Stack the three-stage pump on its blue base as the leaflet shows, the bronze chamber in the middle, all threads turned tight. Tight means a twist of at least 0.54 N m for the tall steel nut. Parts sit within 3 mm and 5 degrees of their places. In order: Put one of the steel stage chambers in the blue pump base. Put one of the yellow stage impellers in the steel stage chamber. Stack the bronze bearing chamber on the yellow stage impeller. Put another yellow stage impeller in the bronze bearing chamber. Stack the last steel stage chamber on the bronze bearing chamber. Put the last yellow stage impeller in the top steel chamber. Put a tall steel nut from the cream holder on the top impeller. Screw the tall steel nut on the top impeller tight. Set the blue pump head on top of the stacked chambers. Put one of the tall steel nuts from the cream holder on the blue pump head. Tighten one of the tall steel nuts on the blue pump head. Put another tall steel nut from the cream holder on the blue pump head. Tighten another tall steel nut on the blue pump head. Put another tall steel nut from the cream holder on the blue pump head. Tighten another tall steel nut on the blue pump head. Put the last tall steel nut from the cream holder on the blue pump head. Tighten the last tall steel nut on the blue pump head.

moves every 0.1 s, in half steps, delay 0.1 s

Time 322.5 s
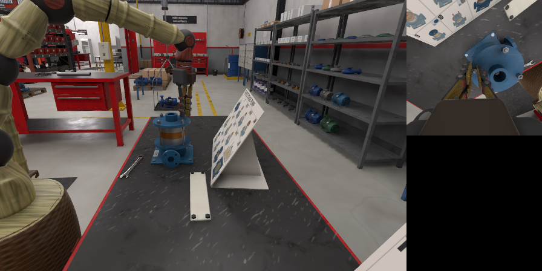C521 R480565483496600502449499414012e402473420

R510496490
R490496503497504490510
R487496506496502493507
hold
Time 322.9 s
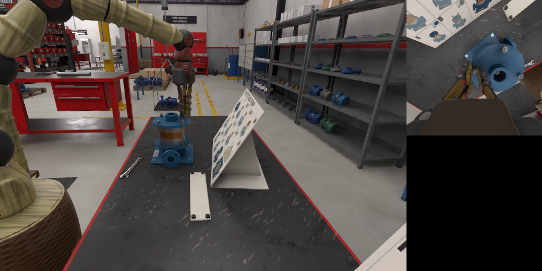C521 R480565483498600501448500415012e400472420

hold
hold
R494494499
hold
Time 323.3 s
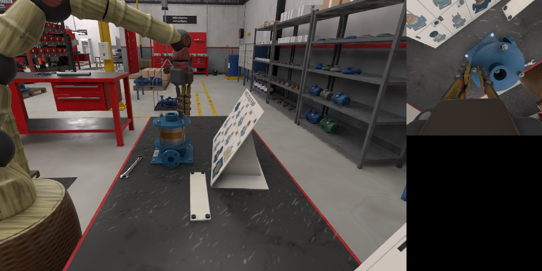C521 R479565484500600500448500415019e398471421

hold
hold
R499498496500466500500
R499498496500436500480
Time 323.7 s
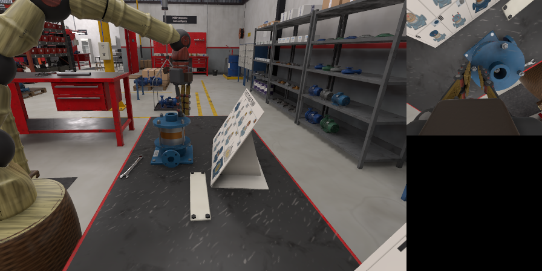C521 R479565484500600500448500415019e398471421

R500496497500450500500
R499496498
hold
R497496497502500499500
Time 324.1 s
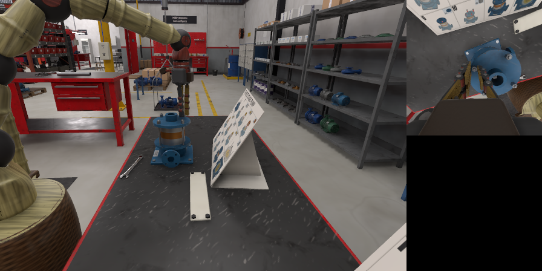C521 R479565484500600500476500403014e398471421

hold
hold
hold
hold
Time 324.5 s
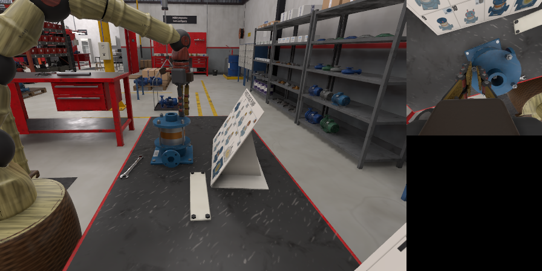C521 R479565484500600500476500403012e398471420

hold
R500496497500502500500
R511496494500512500500
R521496491500522500500
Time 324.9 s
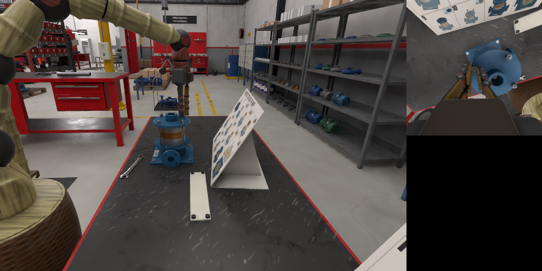C521 R479565484500600500476500403012e398471420

R529496484500528500500
R533496481499528496500
R532496482499520493500
hold
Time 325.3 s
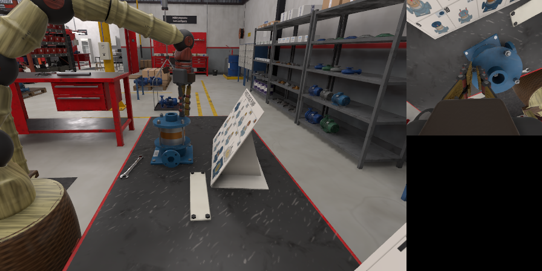C521 R480565483496600501461499408011e401473421

R531496485
hold
hold
R534496482497508490500
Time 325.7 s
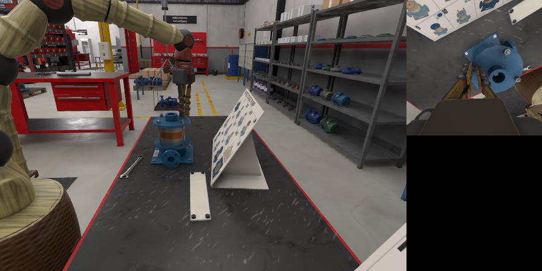C521 R480565483496600501460500408011e401473421

R536496478497512490500
R536496478497512490500
hold
hold
